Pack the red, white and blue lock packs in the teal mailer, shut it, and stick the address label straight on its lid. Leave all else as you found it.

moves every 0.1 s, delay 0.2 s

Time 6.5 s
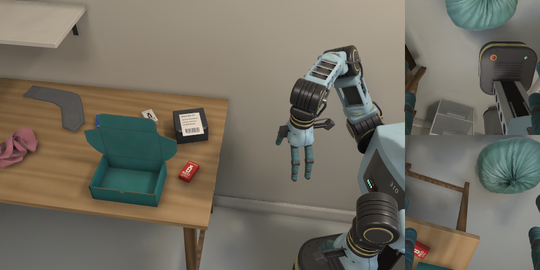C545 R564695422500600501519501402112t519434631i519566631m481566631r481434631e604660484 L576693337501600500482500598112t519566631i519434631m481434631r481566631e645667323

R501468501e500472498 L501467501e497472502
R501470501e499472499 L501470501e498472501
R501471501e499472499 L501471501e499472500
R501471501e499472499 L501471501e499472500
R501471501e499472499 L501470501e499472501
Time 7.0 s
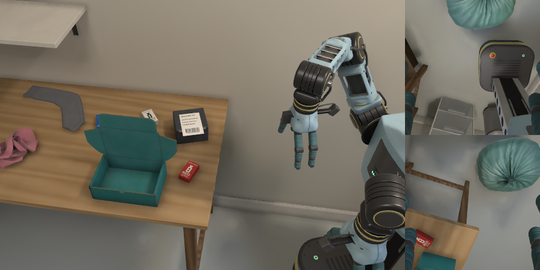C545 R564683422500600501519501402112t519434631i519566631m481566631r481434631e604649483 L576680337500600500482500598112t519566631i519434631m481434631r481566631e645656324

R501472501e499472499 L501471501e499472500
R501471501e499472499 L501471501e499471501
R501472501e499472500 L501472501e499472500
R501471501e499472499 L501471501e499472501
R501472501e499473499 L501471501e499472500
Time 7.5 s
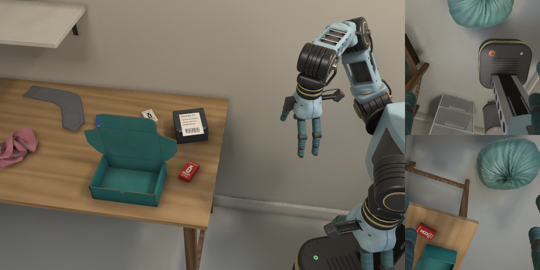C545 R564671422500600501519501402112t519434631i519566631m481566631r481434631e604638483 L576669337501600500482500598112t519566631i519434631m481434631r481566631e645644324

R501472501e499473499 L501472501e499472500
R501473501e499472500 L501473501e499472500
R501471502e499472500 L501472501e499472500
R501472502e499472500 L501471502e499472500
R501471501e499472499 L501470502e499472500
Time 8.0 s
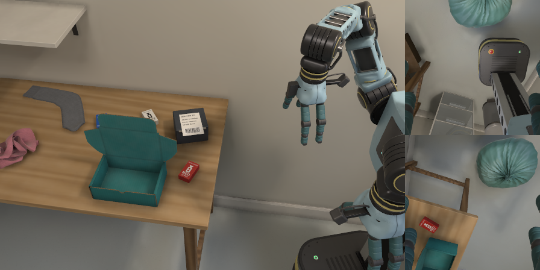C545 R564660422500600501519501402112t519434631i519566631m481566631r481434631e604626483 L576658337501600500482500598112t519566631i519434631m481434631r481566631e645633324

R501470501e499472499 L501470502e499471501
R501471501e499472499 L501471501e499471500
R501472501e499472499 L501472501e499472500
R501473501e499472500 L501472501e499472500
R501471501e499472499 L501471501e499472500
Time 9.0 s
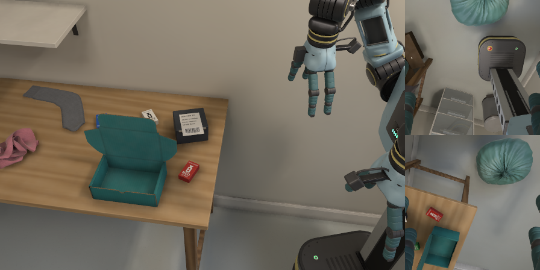C545 R564637422500600501519501402112t519434631i519566631m481566631r481434631e604604483 L576635337501600500482500598112t519566631i519434631m481434631r481566631e645610324

R501474501e499472500 L501473502e499472500
R501477501e499472501 L501476502e500473498
R501481501e499476502 L501481502e500477498
R502486501e499483501 L501486501e500483499
hold
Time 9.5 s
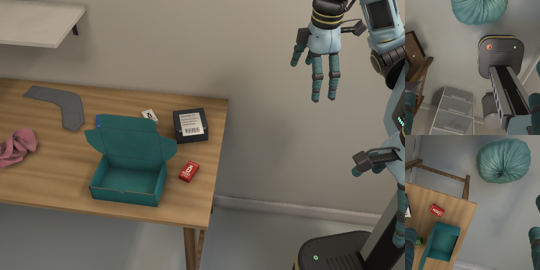C545 R564628422500600501519501402112t519434631i519566631m481566631r481434631e604593484 L576625337501600500482500598112t519566631i519434631m481434631r481566631e645599323

hold
hold
hold
R501500488489495498500t500511500i500490500m500490500r500510500 L496512508500502502500t500489500i500511500m500511500r500489500e496507493
R501502473478489496500t500512500i500488500m500488500r500512500 L489527516499504504500t500488500i500512500m500512500r500488500e492515485
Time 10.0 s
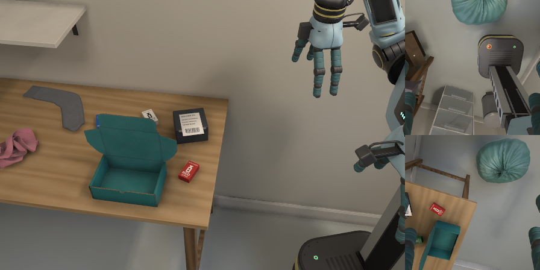C545 R564626422500600501519501402112t519434631i519566631m481566631r481434631e604590484 L576624337501600500482500598112t519566631i519434631m481434631r481566631e645597323

R500504458466484495500t500511500i500489500m500489500r500511500 L480545524498506507500t500489500i500511500m500511500r500489500e485526477
R497505450459481494500t500510499i500490499m500490499r500510499 L474557531498507510500t500489499i500511499m500511499r500489499e480532475
R493501447454482495500t500511500i500489500m500489500r500511500 L470564534499508511500t500489500i500511500m500511500r500489500e479530480
R489496448451486496500t500511500i500489500m500489500r500511500 L469567536499509512500t500488500i500511500m500511500r500489500
R482488453449492499500t500512500i500489500m500489500r500511500 L469568537499509511500t500488500i500512500m500512500r500488500
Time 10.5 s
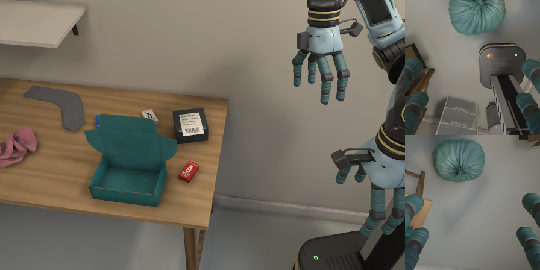C545 R563628405510592462536461415082t519452631i519550631m481550631r481450631e596596490 L568641345492600498489502599081t519548631i519451631m481451631r481549631e640606316

R475481458448498501500t500505500i500489500m500489500r500511500 L468569538499509511500t500488500i500511500m500511500r500488500
R463478467448506503500t500505500i500496500m500496500r500504500 L467569538499509510500t500488500i500511500m500511500r500488500e469510508
R451478476450513504500t500503500i500496500m500496500r500504500 L466569537499509509500t500488500i500512500m500512500r500488500e465510513
R437483491456522505500t500505499i500495499m500495499r500506499 L464569537499509508500t500488500i500512500m500512500r500488500e461511518
R428490504462529505500t500514497i500478496m500478496r500522496 L464569537499509507500t500488500i500512500m500512500r500488500e457515523
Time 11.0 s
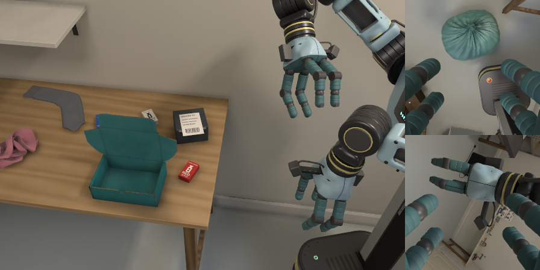C545 R552621387511548413540418460060t519463631i519538631m481538631r481462631e585611500 L554668360478598497501503600047t519530631i519466631m481466631r481533631e629611317

R425501517471534503500t500505499i500492499m500492499r500508499 L463568537500509505500t500495500i500513500m500513500r500487500e453520528
R427512527479536502500t500497501i500503501m500503501r500497501 L463567538500509503500t500495500i500506500m500506500r500494500e451525532
R433523534488536499500 L463566540501510500500t500497500i500506500m500506500r500494500e449532537
R439533539494535498500i500508501m500508501r500492501 L462565541501511497500t500495499i500506498m500506498r500494498
R447541543500533495500 L462564542501511495500t500489496i500517494m500517494r500483494
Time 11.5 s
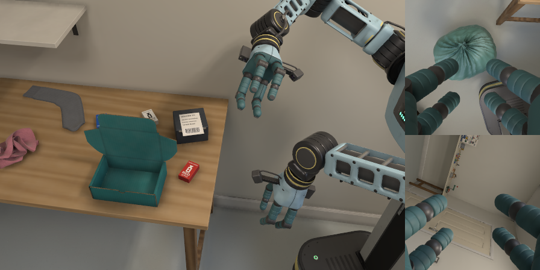C545 R525620391474512404533408479046t519468631i519530631m481530631r481470631e582621507 L540693373474596499512504599023t519519631i519480631m481480631r481520631e615616326

R453547545504531494500 L462562541501511493500t500499500i500501500m500501500r500499500
R461552548509529492500 L467554537501510493500t500503501
R468555549512527490500 L474544531501508494500
R477554548514524489500 L484528520501506497500
R483551545514521489500e509480484
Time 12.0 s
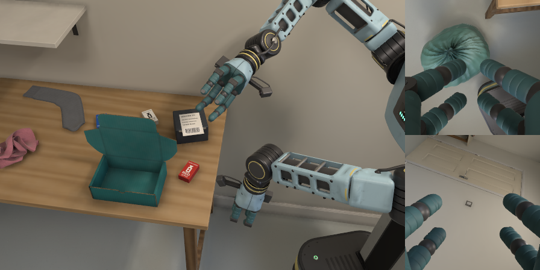C545 R503640410436520425512407465055t519465631i519536631m481536631r481465631e588611507 L525719390484599503527501596016t519516631i519484631m481484631r481515631e594639348

R489552544515518488500e502495494 Lr500501500
R495557545517517486500e496506503 L500501501
R502563547520515483500e495510507
R510566547522513481500e495511508
R518566547522510479500e495512510
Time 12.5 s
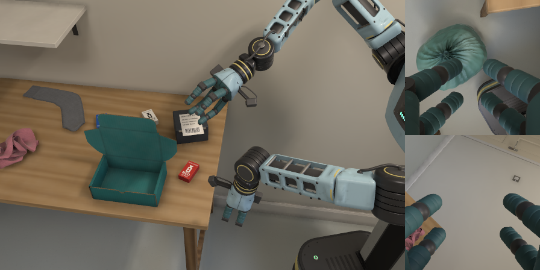C545 R498662428425544450487416447055t519465631i519536631m481536631r481465631e590609506 L523722393485599504530500595018t519517631i519483631m481483631r481517631e593643352

R526565545522507477500e494519515
R531563544522506476500e492528520
R534562544522504476500e490537523 L502499499
R532557541521504477500e490540521
R528548536518503480500e491537517
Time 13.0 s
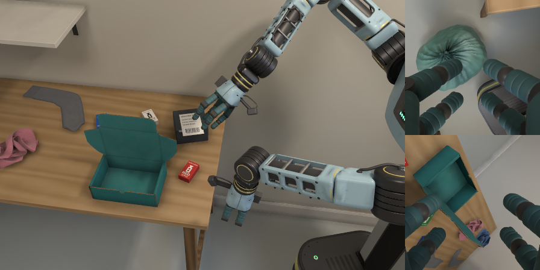C545 R506688447438575475459443429055t519465631i519536631m481536631r481465631e588617514 L523722393485599504530500595018t519517631i519483631m481483631r481517631e593643352

R521535527513502485500e493529510
R513521516508502491500e495518505
R507509507504501496500
hold
R502500500
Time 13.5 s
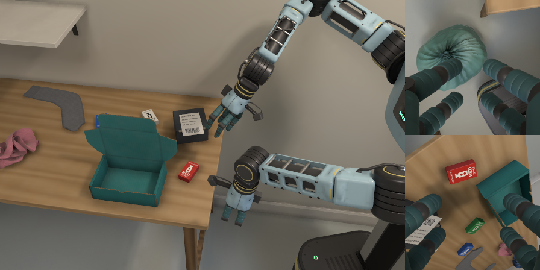C545 R514702458454588490448464423055t519465631i519536631m481536631r481465631e586628519 L522722393485599504530500595018t519517631i519483631m481483631r481517631e593643352

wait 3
R502499499 L502499499
R502498499 L503499499
hold
R502498499
L502499499
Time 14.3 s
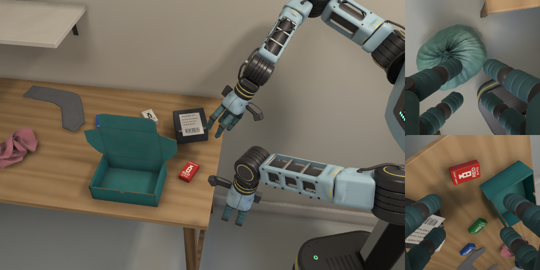C545 R515702458454588491447465422055t519465631i519536631m481536631r481465631e586628519 L523722393485599504530500595018t519517631i519483631m481483631r481517631e593643351

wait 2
Re498508502
Re497522507
Re497537512
R501500500e497545512
Re498547510
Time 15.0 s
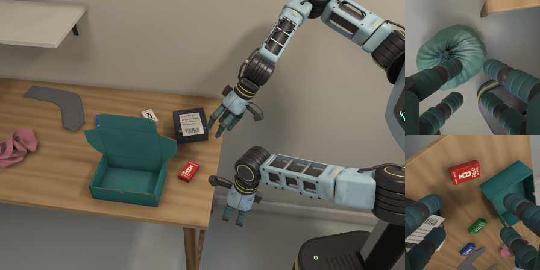C545 R515702457454588491448465422055t519465631i519536631m481536631r481465631e585633521 L523722393485599504530500595018t519517631i519483631m481483631r481517631e593642351

Re499548508
R501499501e500547504 Le499502502
Re500547500
Re501548497
Re502546495
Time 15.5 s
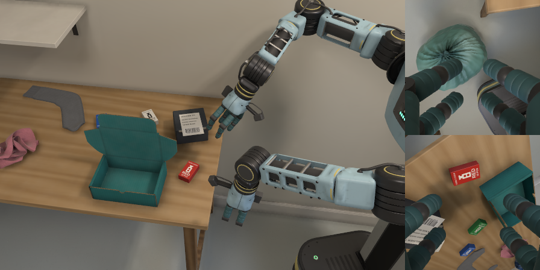C545 R515702457455589491448465422055t519465631i519536631m481536631r481465631e585651525 L523722393485599504530500595018t519517631i519483631m481483631r481517631e593642351

Re503548491
Re503549486
R501499500e504551481
Re505553476
Re507553470
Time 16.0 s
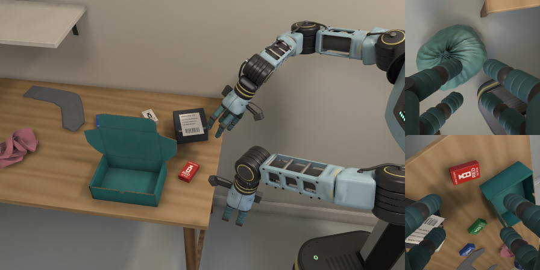C545 R515702457455589490448465422055t519465631i519536631m481536631r481465631e586670521 L523722393485599504530500595018t519517631i519483631m481483631r481517631e593643351

R501500500501501501500e508553463
Re509551456
R502500500e510546453
Re508532463
hold
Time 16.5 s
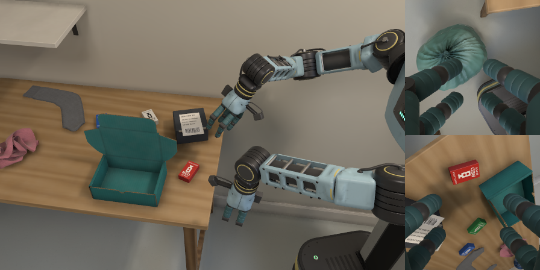C545 R515702458454588491448465422055t519465631i519536631m481536631r481465631e590691508 L523722393485599504530500595018t519517631i519483631m481483631r481517631e593643351

hold
hold
R501499499500500500500
hold
hold
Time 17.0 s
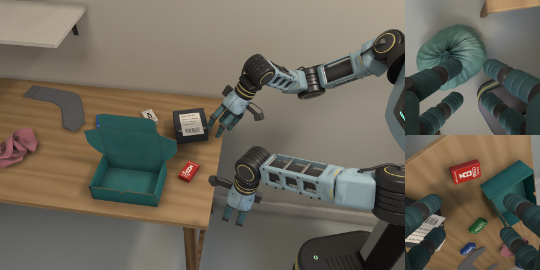C545 R515702458454588491447465423055t519465631i519536631m481536631r481465631e591695502 L523722393485599504530500595018t519517631i519483631m481483631r481517631e593642351

R501498499e501508486
Re504515473
Re507520461
Re509519456
Re508515460
hold
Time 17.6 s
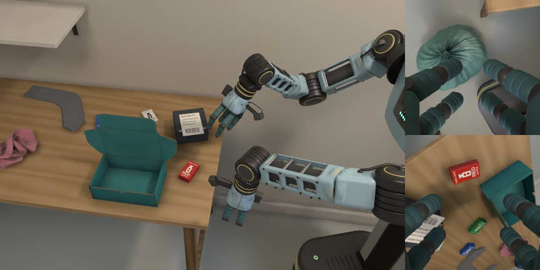C545 R515702458454588491448465422055t519465631i519536631m481536631r481465631e593700493 L523722393485599504530500595018t519517631i519483631m481483631r481517631e593643351

R502500500
hold
hold
hold
hold
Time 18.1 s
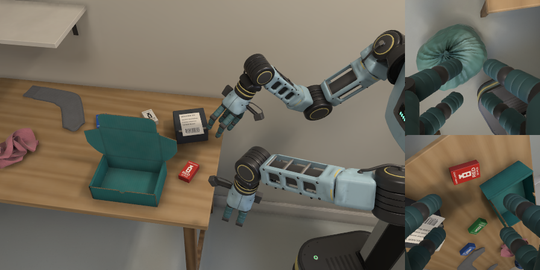C545 R515702458454588491447465423055t519465631i519536631m481536631r481465631e594703486 L523722393485599504530500595018t519517631i519483631m481483631r481517631e593643351

B500499500
B503491499
B508477498
B513462496
B517452495
B518448494
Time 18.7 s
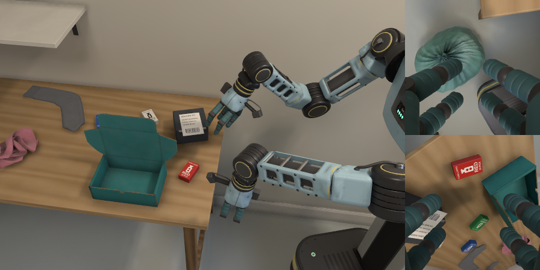C545 R511701465454588492447465423055t519465631i519536631m481536631r481465631e590702494 L519722400485599505531500595018t519517631i519483631m481483631r481517631e588643360

B518450495
B515457496
R504497495 B511468497
B506483498
B504494500
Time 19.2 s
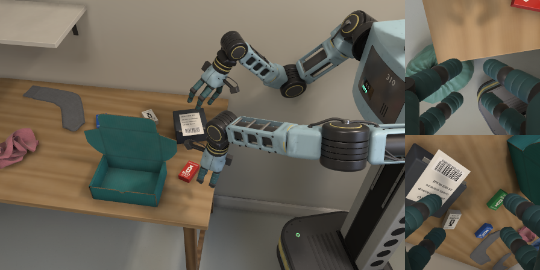C545 R498702492454589492446465424055t519465631i519536631m481536631r481465631e579703518 L505722427485599504532501595018t519517631i519483631m481483631r481517631e574642383

B509495504
B518488509
B528481513
B537475517
B543471520
